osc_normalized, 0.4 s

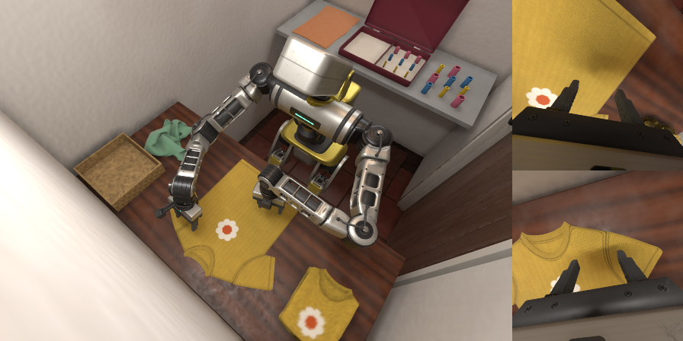R 576 -143 895, 20 0 -98, 0 -100 0, 68. L 352 61 914, 0 9 -100, -29 95 9, 65. Base. Camera 695 233 1811, -41 -30 -86, -63 78 3

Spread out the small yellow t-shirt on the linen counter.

[0.085, 0.037, -0.013, -0.003, -0.107, -0.009, -0.02, -0.283, -0.399, -0.040, -0.102, 0.246, -0.218, 0.05, 0.000, 0.000, 0.000]
